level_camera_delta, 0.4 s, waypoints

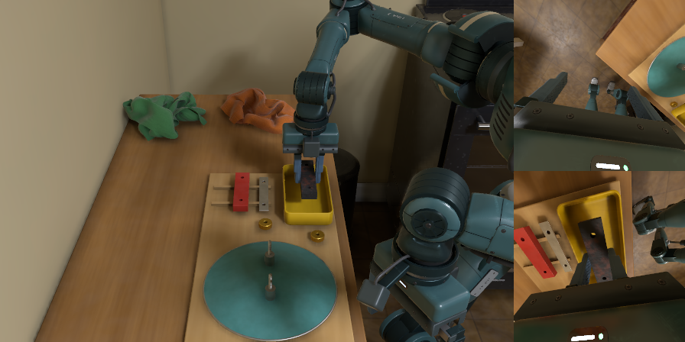R 104 678 966, 0 100 0, 100 0 0, 31. L 181 559 448, 0 100 0, -44 0 90, 110. Base. Camera 752, 0 57 82, 100 1 0

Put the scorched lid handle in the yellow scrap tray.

R500505500500500500494 L500500500 B500500500
